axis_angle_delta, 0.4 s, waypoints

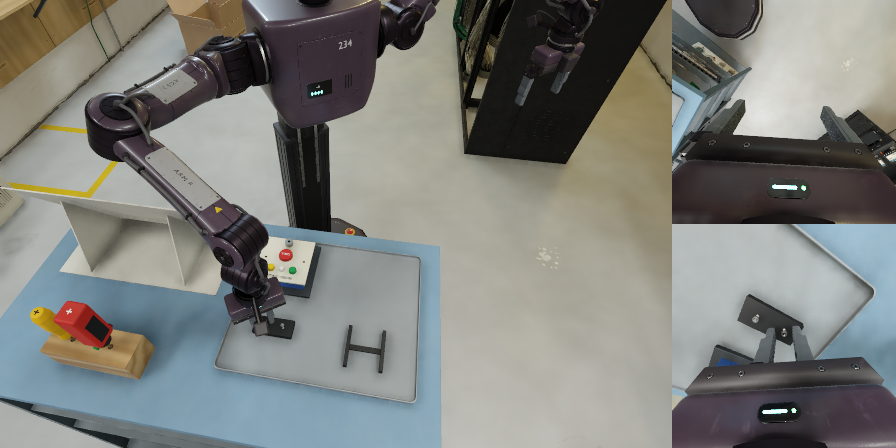R 500 -354 36, 0 0 -100, -3 -100 0, 24. L 365 464 293, 0 0 -100, 0 100 0, 110. Base. Camera 900 -367 822, -57 28 -78, 45 89 -1

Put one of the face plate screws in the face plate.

right position: 0.1 0.0 0.0; rotation: 0.45 -0.86 -0.22 0.1; gripper: 0.0
left position: 0.0 0.0 0.0; rotation: -0.98 0.21 0.01 0.1
base: 0.0 0.0 0.0
